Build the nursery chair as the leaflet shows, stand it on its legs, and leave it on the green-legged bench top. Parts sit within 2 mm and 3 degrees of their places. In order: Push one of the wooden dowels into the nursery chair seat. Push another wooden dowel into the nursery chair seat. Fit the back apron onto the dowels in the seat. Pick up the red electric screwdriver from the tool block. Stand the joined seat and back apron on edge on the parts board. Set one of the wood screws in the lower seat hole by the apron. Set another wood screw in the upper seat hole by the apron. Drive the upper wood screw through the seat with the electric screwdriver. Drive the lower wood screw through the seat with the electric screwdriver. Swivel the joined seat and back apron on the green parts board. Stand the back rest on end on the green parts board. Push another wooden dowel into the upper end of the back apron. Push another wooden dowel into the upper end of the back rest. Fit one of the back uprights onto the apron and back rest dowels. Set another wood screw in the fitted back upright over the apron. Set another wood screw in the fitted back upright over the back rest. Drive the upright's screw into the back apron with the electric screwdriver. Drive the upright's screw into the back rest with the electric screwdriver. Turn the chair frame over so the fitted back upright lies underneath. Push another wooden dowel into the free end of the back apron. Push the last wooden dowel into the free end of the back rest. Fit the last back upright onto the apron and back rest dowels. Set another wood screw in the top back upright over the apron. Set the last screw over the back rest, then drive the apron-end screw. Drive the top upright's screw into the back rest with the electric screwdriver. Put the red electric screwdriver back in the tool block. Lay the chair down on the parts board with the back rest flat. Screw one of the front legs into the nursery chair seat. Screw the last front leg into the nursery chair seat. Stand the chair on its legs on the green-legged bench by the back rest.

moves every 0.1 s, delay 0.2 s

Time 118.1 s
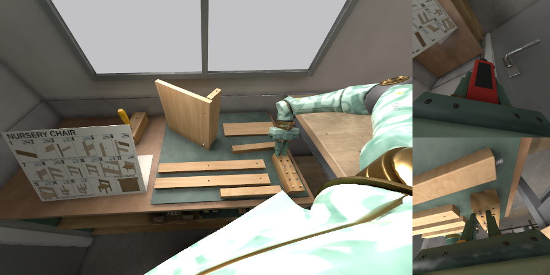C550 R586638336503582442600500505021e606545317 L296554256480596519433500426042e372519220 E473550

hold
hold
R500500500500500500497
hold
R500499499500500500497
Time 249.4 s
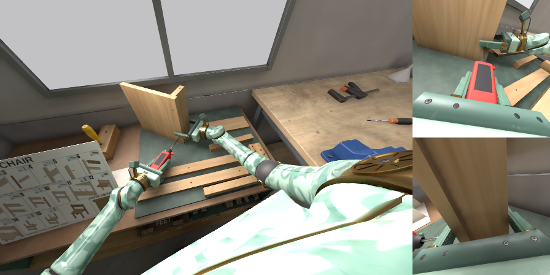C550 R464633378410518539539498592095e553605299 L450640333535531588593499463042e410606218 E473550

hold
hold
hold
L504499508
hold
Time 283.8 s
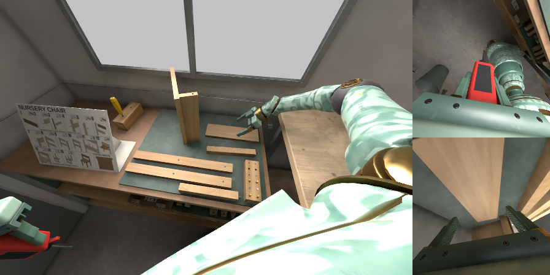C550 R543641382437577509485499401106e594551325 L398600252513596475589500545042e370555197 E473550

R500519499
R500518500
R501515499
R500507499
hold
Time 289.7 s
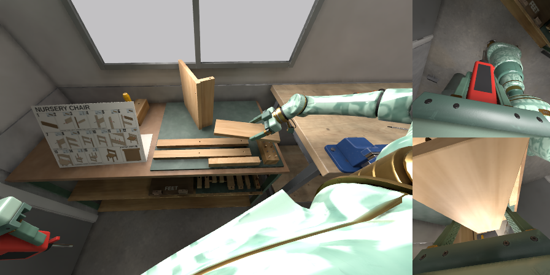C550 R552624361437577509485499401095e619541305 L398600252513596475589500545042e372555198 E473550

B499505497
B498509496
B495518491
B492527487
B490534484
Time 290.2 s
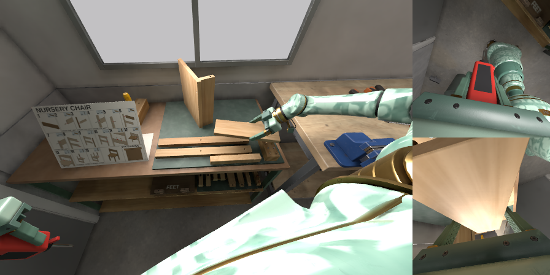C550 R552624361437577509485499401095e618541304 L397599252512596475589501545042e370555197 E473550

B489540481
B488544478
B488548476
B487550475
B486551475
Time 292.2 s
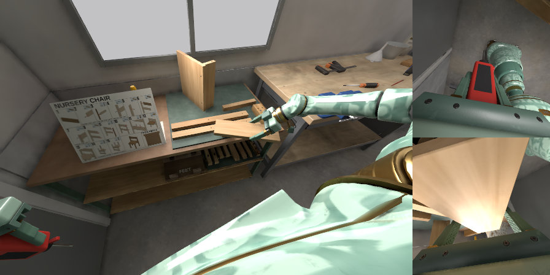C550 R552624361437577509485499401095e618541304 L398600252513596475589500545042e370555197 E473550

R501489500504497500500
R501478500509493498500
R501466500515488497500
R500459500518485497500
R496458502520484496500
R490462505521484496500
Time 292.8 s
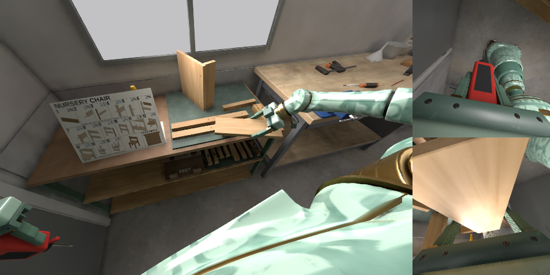C550 R552616361439578512495511401095e621541299 L398600252513596475589500545042e370555197 E473550

R481471510521483495500
R474481515521483494500
R466489519521484493500
R461495521520484493500
R458497522520483492500
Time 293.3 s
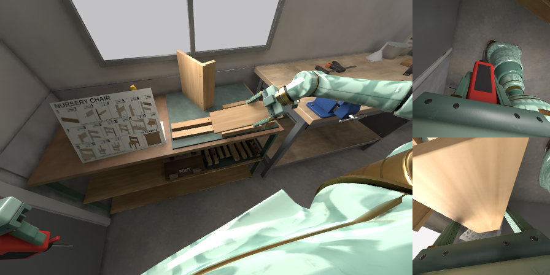C550 R545600366441577523527545415095e622540298 L398600252513596475589500545042e370555197 E473550

R458498523520483492500e473493534
R458498523520484492500
R458497523520484491500
R458498522519484490500
R458498522519484489500
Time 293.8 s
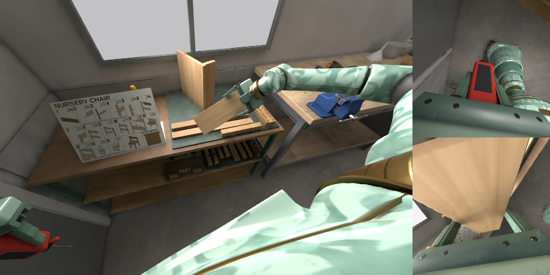C550 R524598377443576533557565449095e609536314 L398600252513596475589500545042e370555197 E473550

R459498522519484488500
R459498522519484487500
R458498523518485487500
R458498523518485487500e452493519
R459497522518485487500
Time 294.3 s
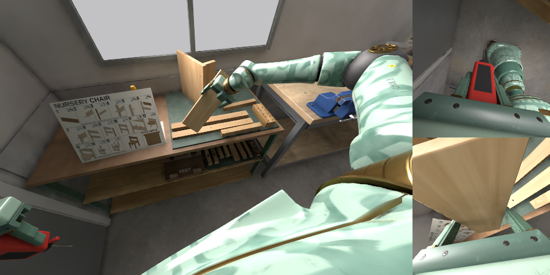C550 R502598389448574542579560492095e589534329 L398600252513596475589500545042e370555197 E473550

R459496522519484486500
R459497522519484486500
R458497523518485486500
R459497523518485487500
R460497522518485487500
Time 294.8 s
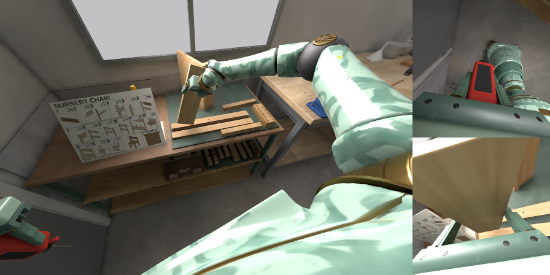C550 R480598401453571552588535533095e563532336 L398599252513596475589500545042e370555197 E473550

R466499519516487489500
R473501514512490491500
R486510508507495495500
R496518503e485512497
R502516501
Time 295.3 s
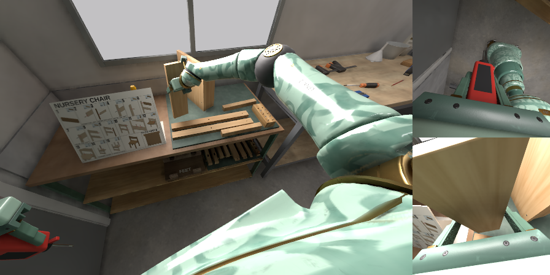C550 R460599411453565560580503559095e540537335 L398600252513596475589500545042e370555197 E473550

R503507501
R501501500
hold
hold
hold
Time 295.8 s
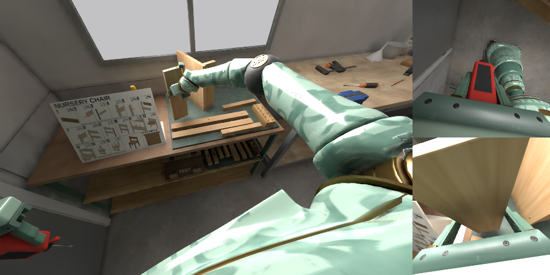C550 R459605412453564561580500561095e535541334 L398600252513596475589500545042e370555197 E473550

R500504500500499500500
R499509500
R497511500500499500500
R497509500500499500500
R499508499
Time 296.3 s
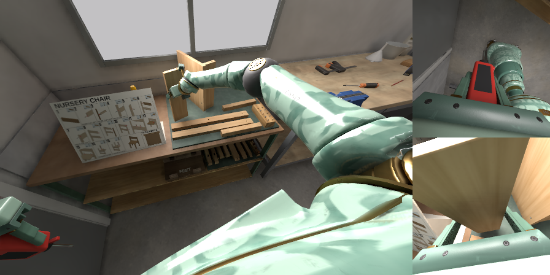C550 R458608412453564560579501561095e534543334 L398600252513596475589500545042e370555197 E473550

R500505500
R501503500
R500504500500500500515
hold
hold
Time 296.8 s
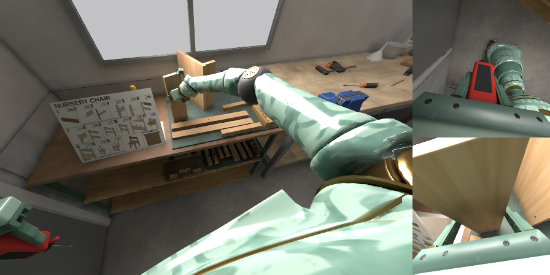C550 R457612412453565560579501562095e532547333 L398600252513596475589500545042e370555197 E473550

hold
hold
hold
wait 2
R507490492
R513481484
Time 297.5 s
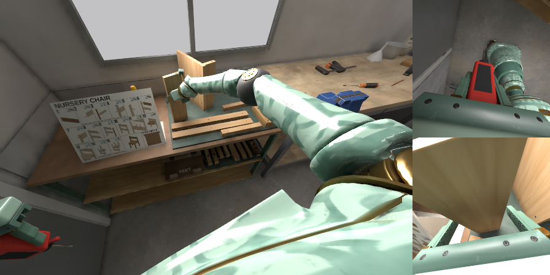C550 R457613412453565560579501562110e531548333 L398600252513596475589500545042e370555197 E473550

R517476480
R516475480
R512467485
R507458491
R503450495
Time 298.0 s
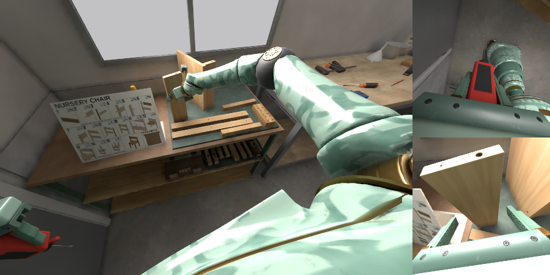C550 R463604405452565560579501562110e544537336 L398600252513596475589500545042e370555197 E473550

R501446497e507464495
R500444498
R500444499
R501450499
R501458499500499500500
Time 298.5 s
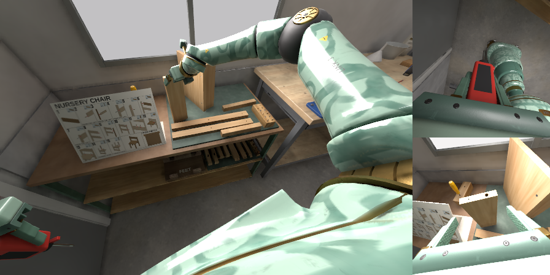C550 R465579403453565560579500562110e550520335 L398600252513596475589500545042e370555197 E473550

R500475499
hold
hold
hold
hold
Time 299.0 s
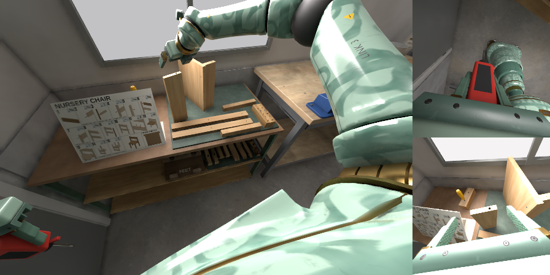C550 R465562403452565560578500562110e552513333 L398600252513596475589500545042e370555198 E473550

R501499499
hold
B502500500
B505500500
B508500500
B511500500
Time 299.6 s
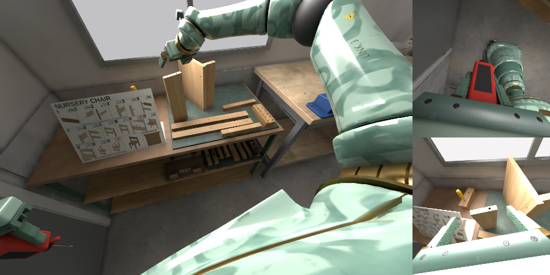C550 R465562403452565560578500562110e552513333 L398600252513596475589500545042e370555197 E473550

B513500500
B515501500
B517501500
B519500500
B521500500
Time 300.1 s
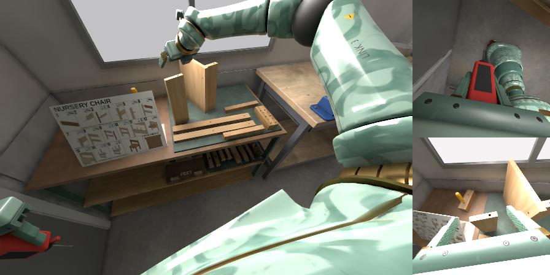C550 R465562403452565560578500562110e552512332 L398600252513596475589500545042e371555197 E473550

B523500500
B525501500
B526501501
B527501501
B528500500
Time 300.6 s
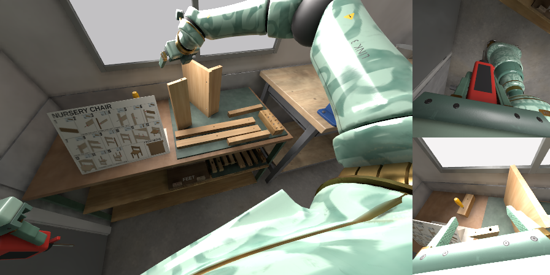C550 R465562403452565560578500562110e553513332 L398600252513596475589500545042e371555196 E473550

B528500500
B528500500
B529501500
B529501500
B528501500
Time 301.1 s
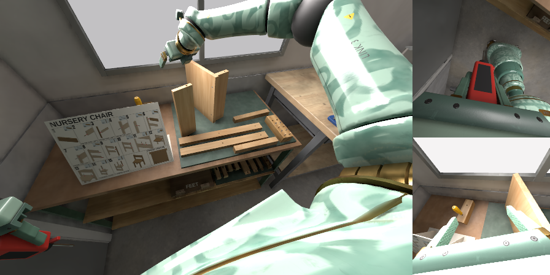C550 R465562403452565560578500562110e553513331 L398600252513596475589500545042e371555196 E473550

B527500500
B526500500
B525500500
B523501500
B522501500
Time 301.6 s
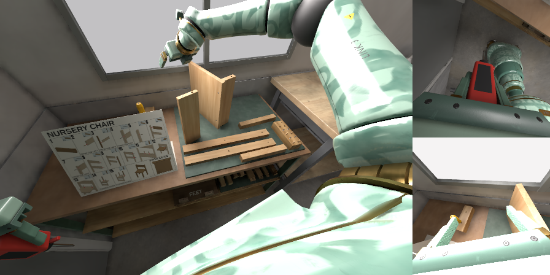C550 R465562403452565560578500562110e553512332 L398600252513596475589500545042e371555196 E473550

B520501500
B518500500
B516500500
B514500500
B512500500
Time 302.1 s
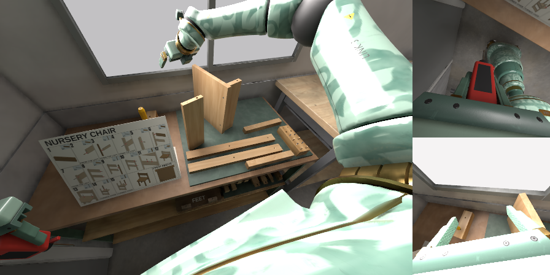C550 R465563403452565560578500562110e553512332 L398600252513596475589500545042e371555197 E473550

B509500500
B506500500
hold
hold
hold
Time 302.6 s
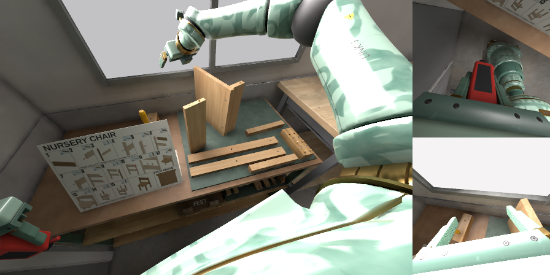C550 R465563403452565560578500562110e552512332 L398600252513596475589500545042e370555197 E473550

R516501495498500499460
R533502490497499497460
R547502486495499496460
R552503484494499495460
R554504484494499494464
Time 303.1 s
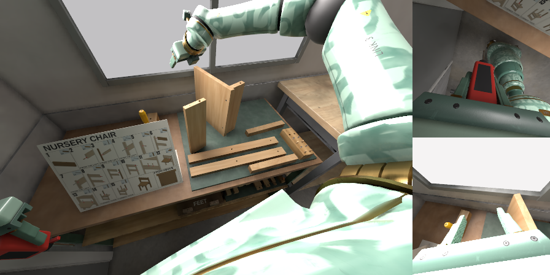C550 R473563401454568557578500563058e558511332 L398600252513596475589500545042e371555197 E473550

R554505484494499494500e546504489
R554504484494499495500
R555504483494499495500e544509485
R555504483494499494500e542513484
R554504483493499494500e540515482
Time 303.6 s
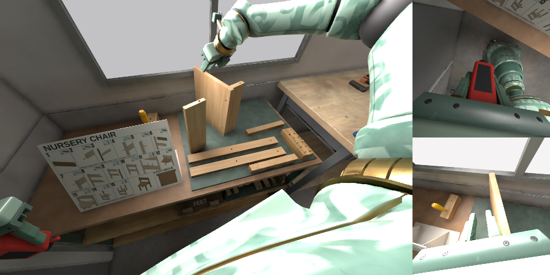C550 R501565393460577550577499564022e582512327 L398600252513596475589500545042e370555197 E473550

R554505483493499495500e538519481
R554507483494499495500
R554511484494499494500
R553515484493499494500
R551520484493499494500
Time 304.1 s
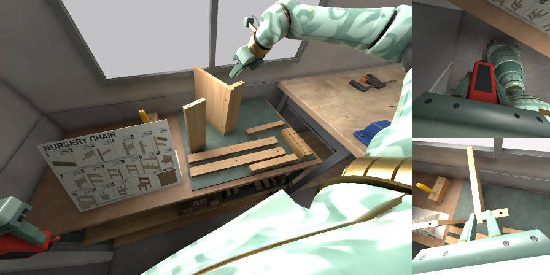C550 R529568385467585541576498565022e602520318 L398600252513596475589500545042e370555197 E473550

R550524485493499494500
R548528485493499494500
R546531486494499495500
R544534486494499495500
R543535487494499495500
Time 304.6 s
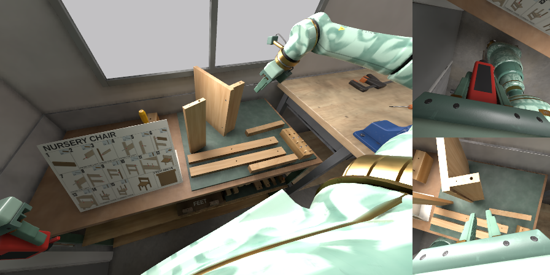C550 R555579377475592531575498567022e615530307 L398600252513596475589500545042e370555197 E473550

R543535488494499494500
R543535487494499494500
R542535487494499495500
R542535487494500495500e507506488
R542535487494499495500e506502490
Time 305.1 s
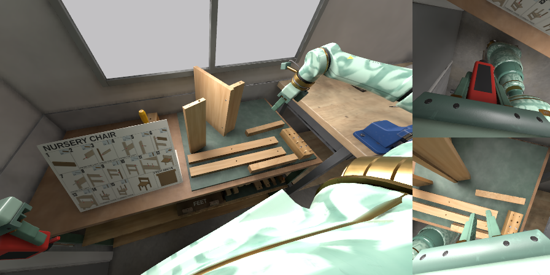C550 R577598371483596520573498568022e622540298 L398600252513596475589500545042e370555197 E473550

R542534487494499495500
R542534487494499495500
R542533488495499494500
R542534488495499494500
R541533488495500495500
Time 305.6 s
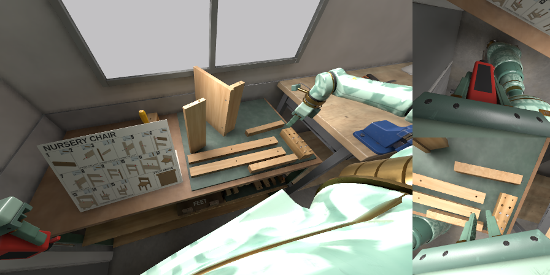C550 R599616364491599509572500570022e624543292 L398600252513596475589500545042e370555197 E473550

R535528489495500496500e498496508
R528522491496499496500e497496508
R518514495498499497500e497497507
R509507498
hold
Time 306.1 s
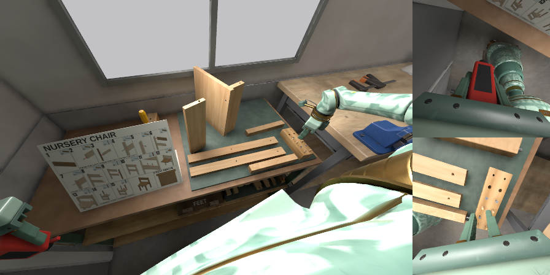C550 R617631359499600500570500571022e623542295 L398600252513596475589500545042e370555197 E473550

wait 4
R500500500
hold
hold
hold
R499509501
R497518503
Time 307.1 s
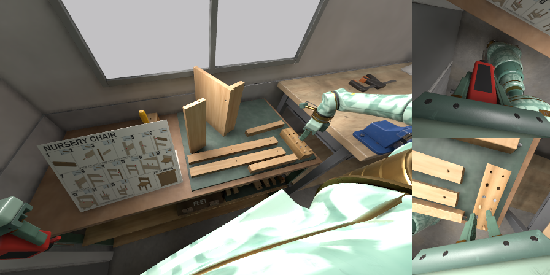C550 R618632359500600501571500571022e623542296 L398600252513596475589500545042e370555198 E473550

R497520503
R498516501
R500514500
R501512500
R501507500e497504503
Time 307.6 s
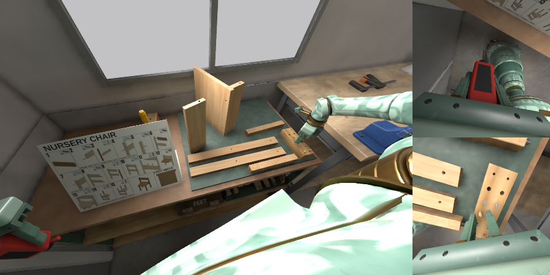C550 R617641360500600500571500571022e620542301 L398600252513596475589500545042e370555197 E473550

R500503500e500503499
hold
R500499500500500500495
hold
R500499500500500500495
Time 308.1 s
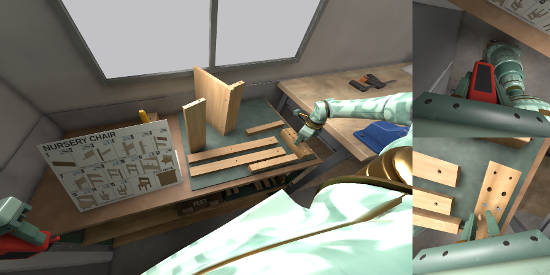C550 R617643360500600500571500571022e619543303 L398600252513596475589500545042e370555197 E473550

hold
R500500499500500500497
hold
R500500500500500500497
hold
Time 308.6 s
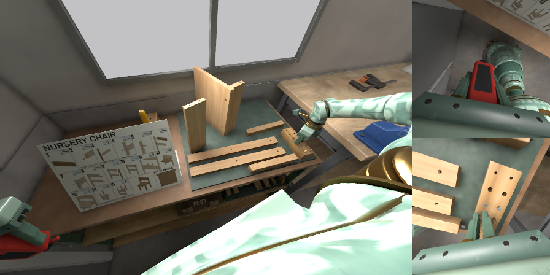C550 R617643360500600500571500571008e619543303 L398600252513596475589500545042e370555197 E473550

hold
hold
hold
hold
hold
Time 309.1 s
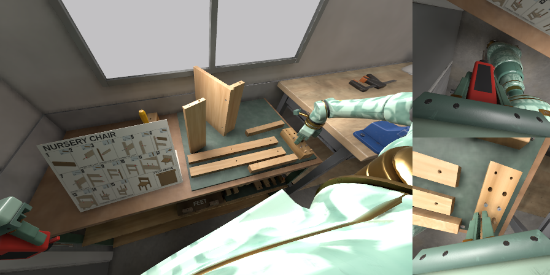C550 R617643360500600500571500571006e618543303 L398600252513596475589500545042e370555197 E473550

hold
hold
hold
hold
R500488499
R499476500
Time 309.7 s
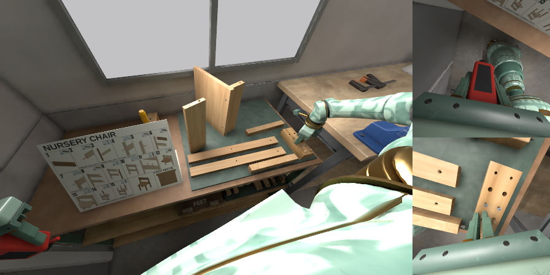C550 R617643360500600500571500571006e618543303 L398600252513596475589500545042e370555197 E473550

R495468501
R488466504
R479462508
R473458511
R471456511
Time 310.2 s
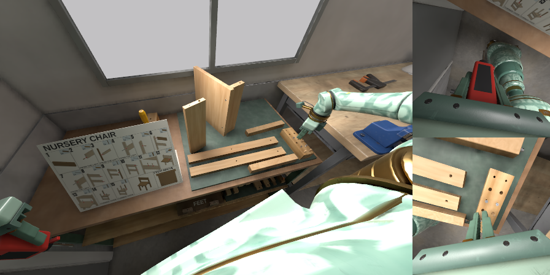C550 R615631361500600501571500571006e622541297 L398600252513596475589500545042e370555198 E473550

R470455511
R470455512
R470456512499500501500
R470456512
R470456512
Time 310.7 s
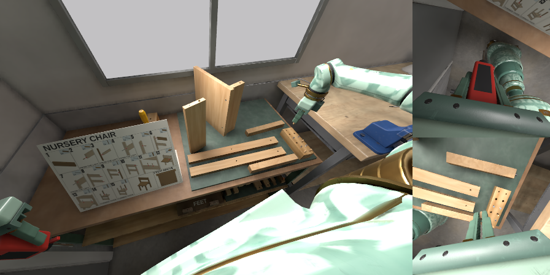C550 R600608367500600501571499571006e621539298 L398600252513596475589500545042e370555198 E473550

R469456512
R468458513
R465461514
R461466516499499500500
R457473518e471484528
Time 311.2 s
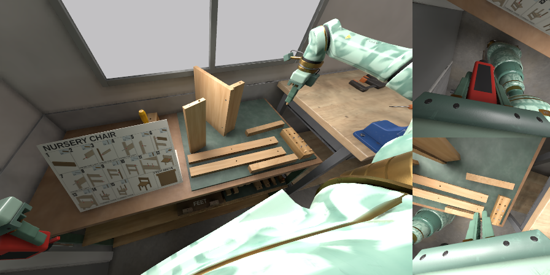C550 R584586374500600501571500570006e615535308 L398600252513596475589500545042e370555198 E473550

R454479519e467485529
R452486520e465488527
R451493520e461491526
R450496521
R451497521
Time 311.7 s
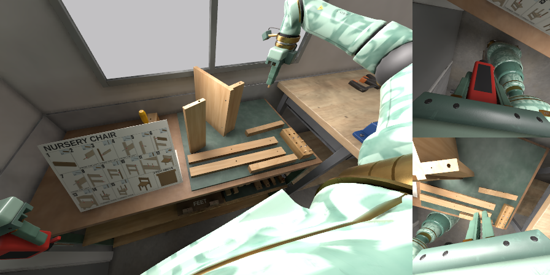C550 R561573383500600499570500571006e599529322 L398600252513596475589500545042e370555198 E473550

R458498518
R466498514
R480499509
R491499504
R498500501
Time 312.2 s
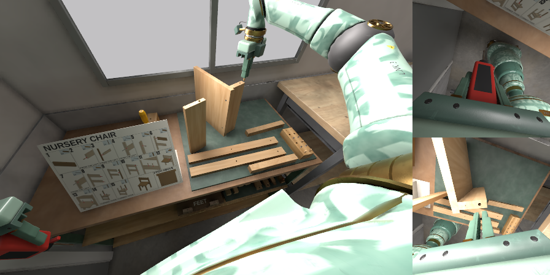C550 R538571393500600499570500571006e577525332 L398600252513596475589500545042e370555197 E473550

hold
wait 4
R501499499
hold
hold
hold
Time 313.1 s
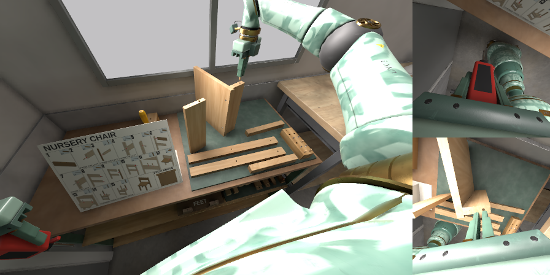C550 R535571394500600500570500571006e574525333 L398600252513596475589500545042e370555197 E473550

R503505501502500501500
R505510503503500501500
R505510502503500501500
R502506500
R501504498
R501503498
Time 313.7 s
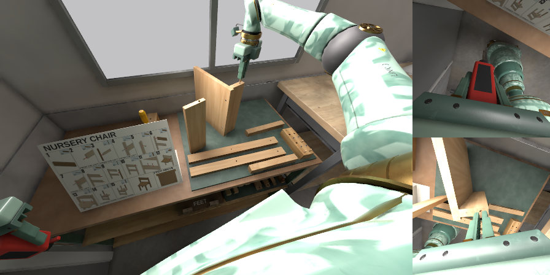C550 R537575395499600503570499571006e577528333 L398600252513596475589500545042e370555197 E473550

R501504500
R501505501
R501505500
hold
hold
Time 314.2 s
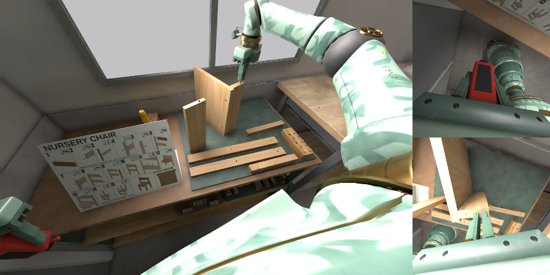C550 R537577395498600504570499571006e578529333 L398600252513596475589500545042e370555198 E473550

hold
R501500500500500500509
hold
hold
R501497499
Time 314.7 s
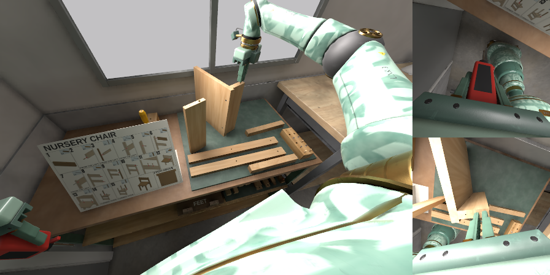C550 R537577395498600503570499571009e578529333 L398600252513596475589500545042e370555198 E473550

R500490499
R500484499
R500487499
hold
hold
